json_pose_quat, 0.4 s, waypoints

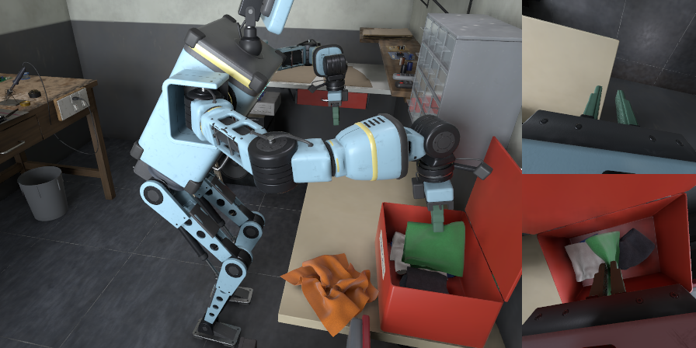R 654 -411 176, 24 1 -97, 0 -100 -1, 7. L 406 247 144, 13 0 -99, 0 100 0, 26. Base. Camera 430 -1146 672, -19 85 -49, 97 22 0
{"right": {"position": [0.654, -0.411, 0.176], "rotation": [0.004, -0.993, 0.003, -0.122], "gripper": 0.007}, "left": {"position": [0.406, 0.247, 0.144], "rotation": [0.067, 0.001, 0.998, -0.001], "gripper": 0.026}, "base": [0.000, 0.000, 0.000]}

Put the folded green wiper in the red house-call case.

{"right": {"position": [0.651, -0.368, 0.109], "rotation": [0.065, -0.991, 0.004, -0.113], "gripper": 0.000}, "left": {"position": [0.407, 0.247, 0.144]}}
